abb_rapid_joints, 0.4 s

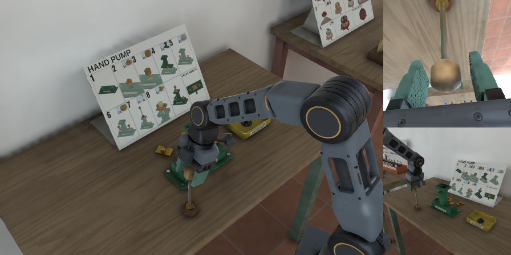R joints 13 19 109 23 51 84, 497 -44 174, 12 29 -95, -93 37 -1, 54. Torso joints 484. Camera 161 577 1009, 34 -64 -69, -88 -47 0
MoveAbsJ [13.3,19.5,108.6,23.1,51.3,83.8], vmax, fine, tool0;
g_MoveTo 53.8;
Set_torso [484.4];

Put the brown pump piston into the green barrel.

MoveAbsJ [13.2,19.4,108.6,22.8,51.2,84.1], vmax, fine, tool0;
g_MoveTo 13.8;
